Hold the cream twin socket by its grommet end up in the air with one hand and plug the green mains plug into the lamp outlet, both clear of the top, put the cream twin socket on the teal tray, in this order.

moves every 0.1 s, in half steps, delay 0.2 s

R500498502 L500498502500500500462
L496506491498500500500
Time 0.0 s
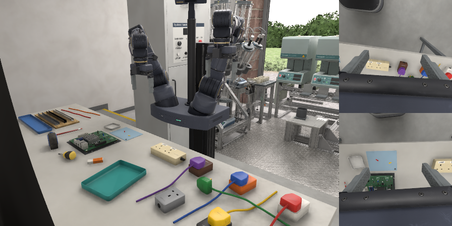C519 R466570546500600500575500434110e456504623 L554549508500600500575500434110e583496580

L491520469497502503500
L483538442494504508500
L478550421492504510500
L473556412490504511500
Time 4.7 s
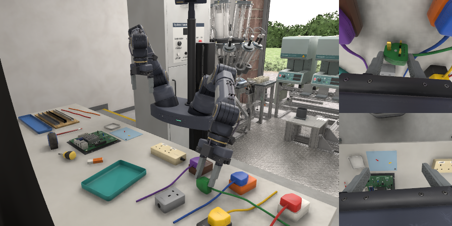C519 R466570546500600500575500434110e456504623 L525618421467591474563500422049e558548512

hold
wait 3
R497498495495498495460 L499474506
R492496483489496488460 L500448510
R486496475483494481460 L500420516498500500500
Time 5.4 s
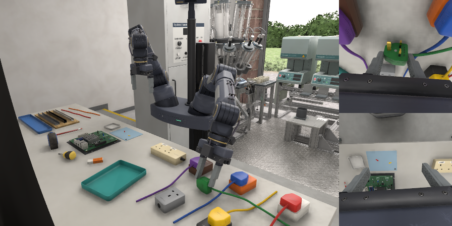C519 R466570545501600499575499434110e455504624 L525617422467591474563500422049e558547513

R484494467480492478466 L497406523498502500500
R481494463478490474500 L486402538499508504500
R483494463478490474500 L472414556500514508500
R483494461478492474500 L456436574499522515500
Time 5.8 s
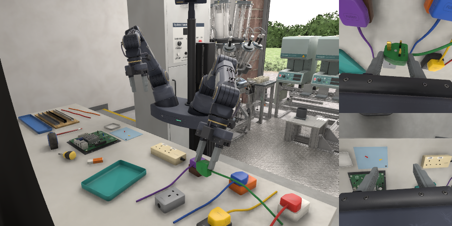C519 R463569539514598489577482439070e451505624 L525602425467590473562500422049e559538516

R483492461477492472500 L440456588498528519500
R481492461477490472500 L437472591497530521500
R481492461477490472500 L435476593497532521500
R483492461478490474500 L435476593497532521500
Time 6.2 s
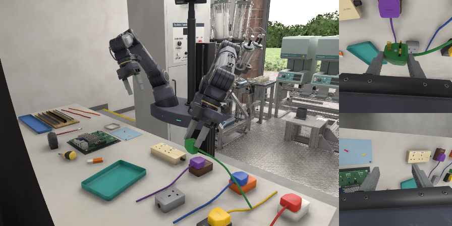C519 R459568529536589474574455450068e441511623 L513590442451585480546505411049e566522527

R481490461475492473500 L434476595497532521500
R481490463475492473500 L436476595496532519500
R481490463477492472500 L434476595498532519500
R483492463478490474500 L434476595499532521500
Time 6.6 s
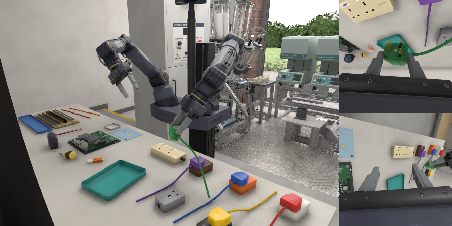C519 R455566521554575463566435464068e433519621 L499585461436576490524508403049e572516533

R487494462478490474500 L436478595497532521500
R497500460480492476500 L438478596497532521500
R509508459483494479500 L438476595497532521500
R528520461489496488500 L439476592497532521500
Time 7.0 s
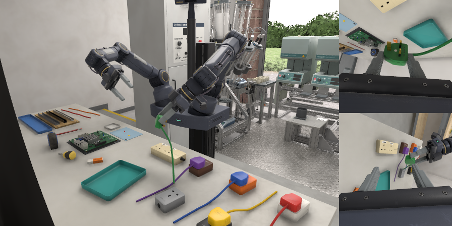C519 R453565512569558458555419479068e427531615 L486581480425566505500507400049e574514536

R543528465495498495500 L444478587498530519500
R549528472498500499500 L456482574499524515500
R541526480 L468486555498516511500
R522516491 L481490531497510507500
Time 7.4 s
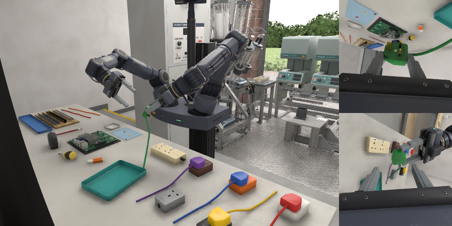C519 R460570505573552456551415484068e428537608 L474577497419556520479504402049e575515536

hold
hold
hold
hold
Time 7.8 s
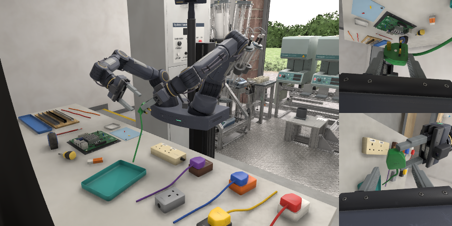C519 R463573503573552456550415484068e428537607 L472576501419554523475503403049e575515535

hold
R501496504 L500500502
hold
R499496504
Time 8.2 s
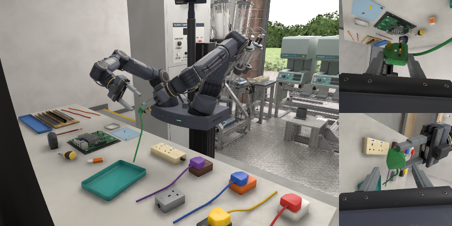C519 R463573503573552456550415484068e428537607 L472576501419554523475503403049e575515535

R499498504
hold
R502500501
R513506495498498500500
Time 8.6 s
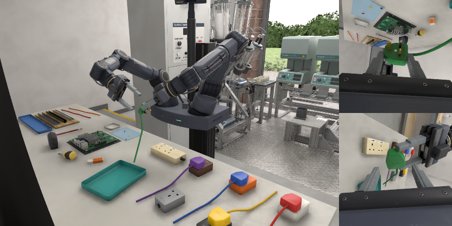C519 R463572503573552456550415484068e428537607 L472576501419554523475503403049e575515535

R524514488496498501500
R528518487
R524518488
R522514491
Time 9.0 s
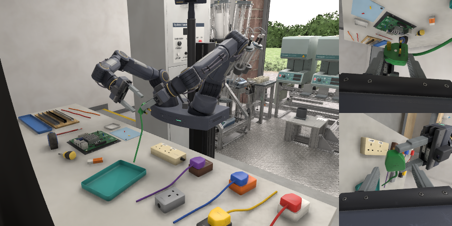C519 R467575501573551456551415486068e429538605 L472576501419554523475503403049e575515535

R521510491
R517508494
R513508495
R508506498
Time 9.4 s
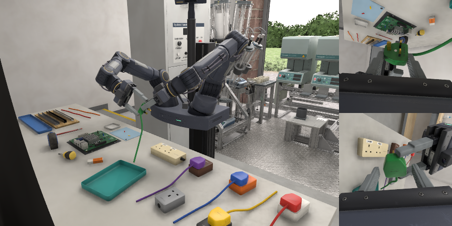C519 R471578499573551456551415486068e431540603 L472576501419554523475503403049e575515535

hold
hold
R499496502498500500460
R499496502498500500460
R500498502500500500460
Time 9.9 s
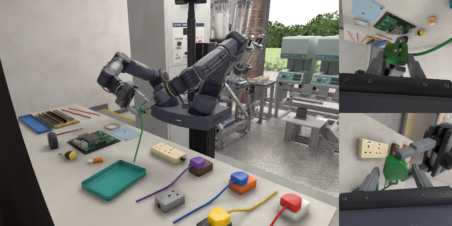C519 R472579498573551456551415486068e431540602 L472576501419554523475503403049e575515535

R501498504
R501498504500500500460
R501498504500500498490
R501498504500500498490
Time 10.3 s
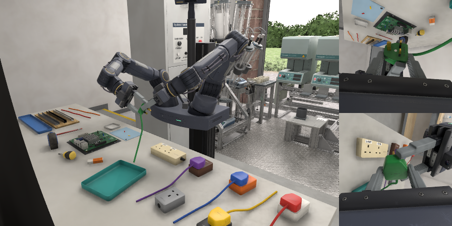C519 R472579498573552456551415486048e431540602 L472576501419554523475503403049e575515535

R499498504500500500490 L500498502
L500498502500500502500
hold
R500498502
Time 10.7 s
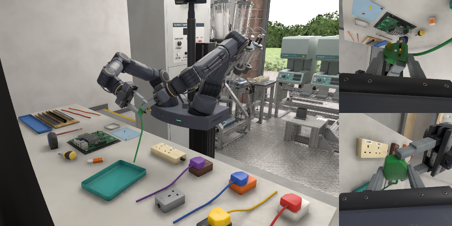C519 R472579498574551456551415486047e431540602 L472576501419554523475503403049e575515535

hold
hold
hold
L501498504500500500515
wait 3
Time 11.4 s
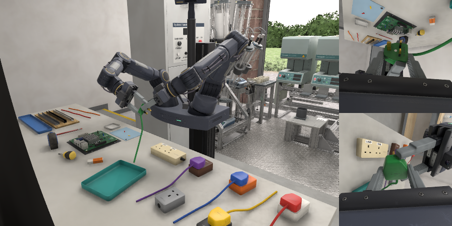C519 R472579498573552456551415486047e431540602 L472576501419553523475503403049e575515535

hold
hold
L508492500
L525480494
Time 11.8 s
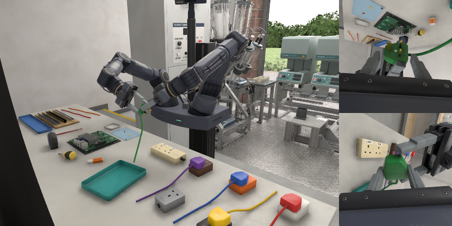C519 R472579498573551456551415486047e431540602 L472576501419553523475503403064e575515535

L543470490
L556464485
L559476480497504495500
L555500473493512489500
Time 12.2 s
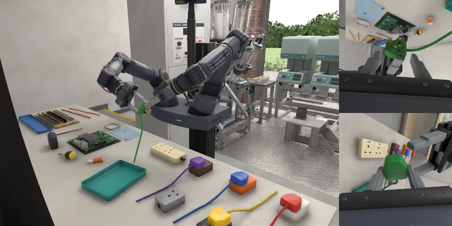C519 R472579498573551456551415486047e431540602 L480571498419553523475503403064e578513539

R497494505499500504500 L544526469490518484500
R494488508501502512500 L535544467487520480500
R491478512503504520500 L531550466485522481524
R487472515506506527500 L529554467485522479500
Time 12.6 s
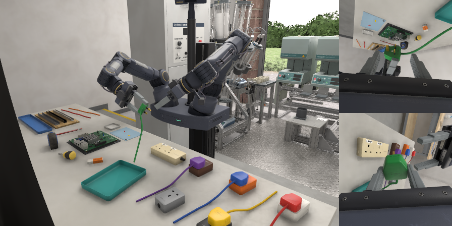C519 R472578498572553456553416486047e431540602 L489574493426561527466501406064e578514538

R481468517506506534500 L529556465487522478500
R481464517507506537500 L529556465487522478500
R479464517507506537500 L529556465485522479500
R479462517507506537500 L527554465485522479500
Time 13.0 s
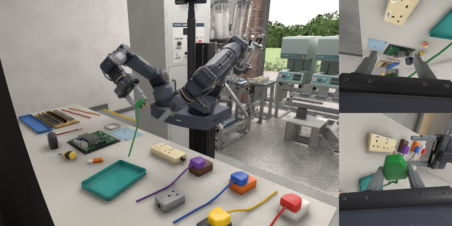C519 R468572501555570455570432480047e439527606 L496587484443576531449498414088e572522528

R477462518507508537500 L527554465485522479500
R480462519507508537500 L529556465487522478500
R480462519506506536500 L526556469487520480500
R479462517506506536500 L522562470488520482500
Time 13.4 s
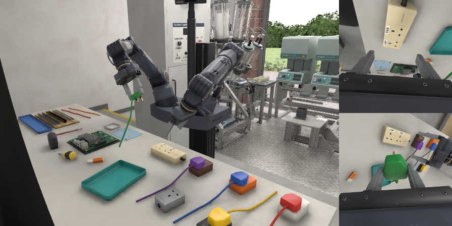C519 R464565504532584457584454473047e448518608 L502599476460586531436498423088e566529522

R483466516505506532500 L514558480491514488500
R487474513503504524500 L505552495494506493500
R490480511502504516500 L499538504
R496490507502502508500
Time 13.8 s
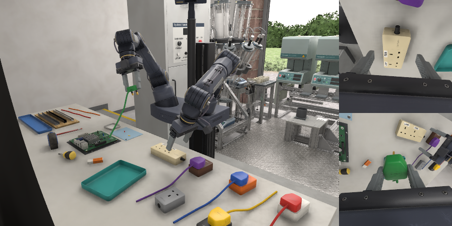C519 R461559506513590459591473468047e454514609 L505610471471591530428500430088e562534519

hold
hold
hold
hold
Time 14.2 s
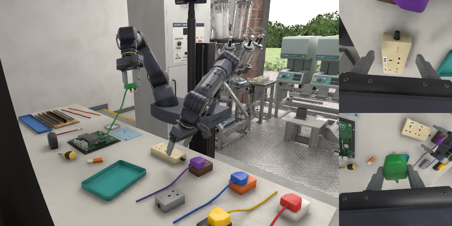C519 R460557507507591460592478467047e457513609 L505614472472591529428500430088e562535518

hold
hold
hold
L499516504
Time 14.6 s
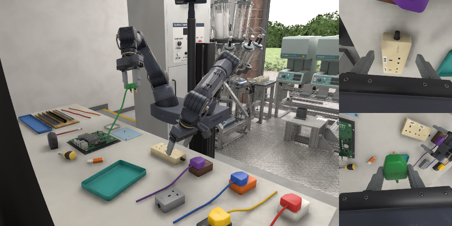C519 R460557507507591460592478467047e457513609 L505614472472591529428500430088e562535518

L499532506
L499540506
L499534506
L499530504
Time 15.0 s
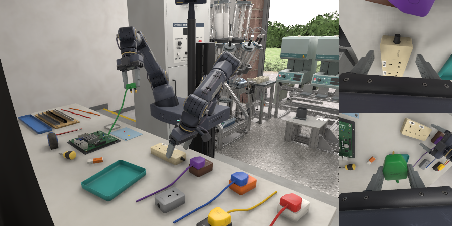C519 R460557507507591460592478467047e457513609 L505619472472591529428500430088e562537517

L499522504
L499512504
hold
L500498502
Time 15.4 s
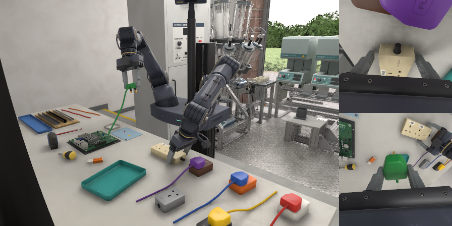C519 R460557507507591460592478467047e457513609 L505624473472591529428500430088e562539516

L500498502500500500460
L500498502500500500460
L499498502500500500460
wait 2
L501496504500500500460
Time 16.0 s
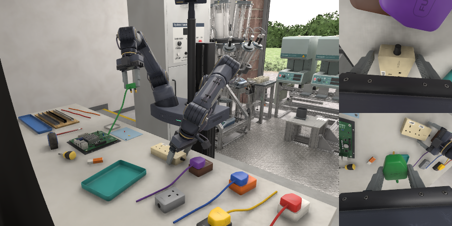C519 R460557507507591460592478467047e457513609 L505624472472591529428500430074e561540516

L501496504500500500490
L500496502500500500490
L499496502500500500490
hold
hold
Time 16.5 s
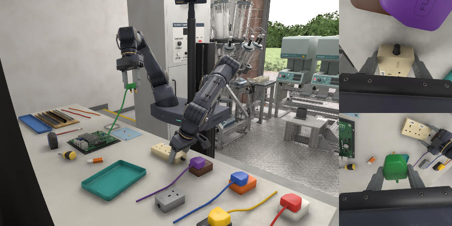C519 R460557507507591460592478467047e457513609 L505624472472591529428500430066e561539516

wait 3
L500498502
R499500502 L500494502
R498504499 L500472502
R497508495 L499444504
R497510495 L496416507498498500500
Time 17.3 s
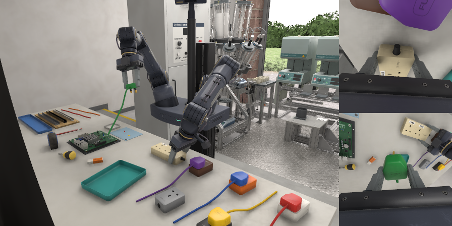C519 R459557507507591460592478467047e456513608 L505623472472591529428500430066e561539516

R497512495 L490404517496492499500
R499514494500500498500 L477404534490482494500
R499514494 L462412550488474491500
R499516496 L456424559486468491500
